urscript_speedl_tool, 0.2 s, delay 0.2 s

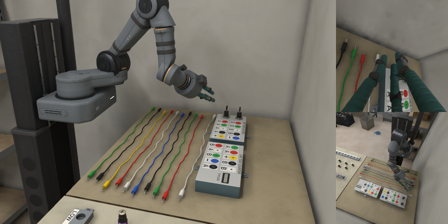R 184 402 1221, 61 50 61, 35 -87 36, 24. Base. Camera 1340, 0 36 93, 100 -1 0

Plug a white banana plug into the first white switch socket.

speedl(in_tool([0.000, -0.084, 0.048, 0.00, 0.00, 0.00]), a=5)
rq_move(207)
set_base([0.000, 0.000, 0.00])
